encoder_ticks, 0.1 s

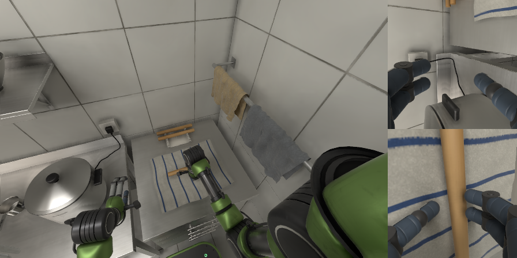R joints -11 0 106 2 -114 11, 509 -152 305, 53 0 -85, 85 0 53, 28, tips 0 -23 146, 12 22 147, -12 22 147. L joints -12 -23 147 -1 -101 1, 437 152 483, 88 -15 -46, -45 8 -89, 49, tips 0 34 145, 12 -33 147, -12 -33 147. Torso joints 694. Base. Head -20 48. Camera 106 -27 1111, 63 -23 -74, -34 -94 0
1927,2045,3258,2066,753,2176,28,0,-23,146,12,22,147,-12,22,147,1914,1791,3716,2039,896,2065,49,0,34,145,12,-33,147,-12,-33,147,694,0,0,2048,1821,2595

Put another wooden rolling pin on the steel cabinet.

1927,2045,3258,2066,753,2176,29,0,-24,146,12,23,147,-12,23,147,1913,1791,3717,2039,896,2065,50,0,34,145,12,-33,147,-12,-33,147,694,0,0,2048,1821,2595
